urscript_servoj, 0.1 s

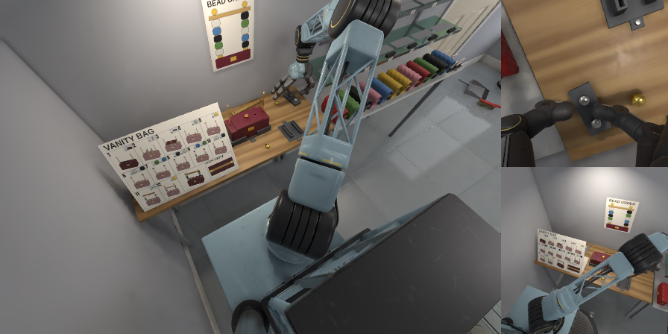R joints 51 54 22 76 -22 64 -92, 653 -481 52, -16 7 -98, 38 92 0, 25, tips 0 -27 158, 30 124 158, 0 21 159, -30 123 158. Torso joints 464. Camera -1 170 799, 44 -25 -86, -49 -87 0
servoj([0.8838, 0.9436, 0.3761, 1.3287, -0.3842, 1.1128, -1.6006])
rq_move(213)
set_thumb([0.000, -0.027, 0.158])
set_index([0.030, 0.124, 0.158])
set_middle([0.000, 0.021, 0.159])
set_ring([-0.030, 0.123, 0.158])
set_torso([0.464])

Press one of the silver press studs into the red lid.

servoj([0.8831, 0.9479, 0.3741, 1.3314, -0.3857, 1.1047, -1.5986])
set_thumb([0.000, -0.026, 0.157])
set_index([0.030, 0.125, 0.157])
set_middle([0.000, 0.022, 0.159])
set_ring([-0.030, 0.124, 0.157])
